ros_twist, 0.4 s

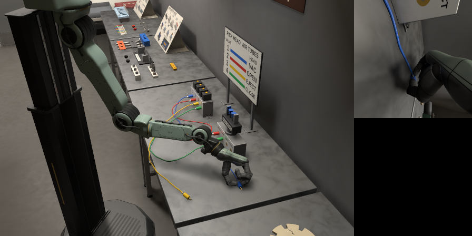R 771 -22 885, 39 -60 -70, 86 52 3, 3, tips 22 39 128, 24 70 130, 8 52 87, -14 48 78. Base. Camera 956 -1050 1862, -34 77 -53, 92 38 -4

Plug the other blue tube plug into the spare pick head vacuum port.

twist: {linear: {x: 0.000, y: 0.000, z: 0.048}, angular: {x: 0.00, y: 0.00, z: 0.00}}
gripper: {position: 0.000}
thumb: {thumb_x: 0.000, thumb_y: 0.004, thumb_z: -0.002}
index: {index_x: 0.003, index_y: -0.003, index_z: -0.002}
middle: {middle_x: 0.000, middle_y: 0.000, middle_z: -0.011}
ring: {ring_x: 0.000, ring_y: 0.000, ring_z: -0.008}
cmd_vel: {linear: {x: 0.000, y: 0.000}, angular: {z: 0.000}}
